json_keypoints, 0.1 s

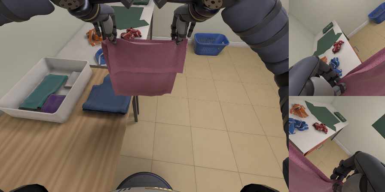R 536 -110 1255, 16 0 -99, 98 8 16, 2, tips 11 43 122, 22 58 125, 5 61 125, -13 58 122, -27 57 109. L 533 107 1259, 17 0 -99, -98 9 -17, 0, tips 24 -44 122, 19 -62 126, 4 -56 124, -13 -54 122, -28 -56 109. Base. Head 0 53. Camera 125 -1 1485, 61 0 -80, 0 -100 0
{"right": {"points": [516.6, -109.7, 1373.8, 524.7, -110.9, 1253.6, 546.4, -109.2, 1257.0], "thumb": [10.6, 42.7, 121.5], "index": [22.5, 57.9, 124.5], "middle": [4.6, 61.4, 125.2], "ring": [-13.2, 58.1, 122.4], "little": [-27.1, 56.9, 109.3]}, "left": {"points": [512.8, 107.4, 1376.9, 523.7, 108.3, 1256.9, 543.3, 106.4, 1260.4], "thumb": [23.7, -44.0, 122.1], "index": [19.3, -61.7, 126.0], "middle": [3.7, -56.3, 123.8], "ring": [-12.6, -53.6, 121.8], "little": [-27.6, -55.9, 108.8]}, "base": [0.0, 0.0, 0.000], "head": [-0.001, 0.920]}

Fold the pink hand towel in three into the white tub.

{"right": {"points": [516.4, -109.5, 1374.0, 525.5, -110.8, 1253.9, 545.2, -109.3, 1257.1], "thumb": [18.1, 65.1, 110.6], "index": [20.1, 44.7, 118.9], "middle": [4.0, 53.3, 121.6], "ring": [-12.5, 55.2, 121.2], "little": [-27.0, 56.8, 109.3]}, "left": {"points": [513.2, 108.3, 1376.7, 524.0, 109.1, 1256.7, 543.6, 107.3, 1260.2], "thumb": [19.0, -65.9, 110.2], "index": [19.8, -41.3, 118.6], "middle": [4.1, -52.0, 121.5], "ring": [-12.6, -54.0, 121.8], "little": [-27.7, -54.9, 108.8]}, "base": [0.0, 0.0, -0.037], "head": [-0.001, 0.922]}
